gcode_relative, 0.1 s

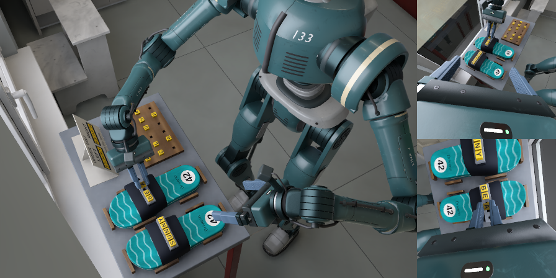R 526 -67 105, 7 45 -89, 99 -15 0, 14. L 439 200 294, 31 -72 -62, -95 -19 -26, 110. Base. Camera 772 495 1179, -37 -43 -83, -77 64 1

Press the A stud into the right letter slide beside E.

T1 G91 G1 X0.2 Y1.1 Z-3.6 A0.0 B0.0 C0.0 S0.0
